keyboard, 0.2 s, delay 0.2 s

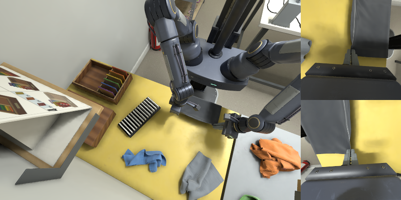R 115 752 282, 0 100 0, -43 0 -90, 2. L 318 752 184, -38 90 19, 44 0 90, 2. Base. Camera 801, -4 91 42, 100 4 0

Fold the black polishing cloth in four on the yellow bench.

R> a7 f1 s15 x2 L> a7 f1 s16 x2
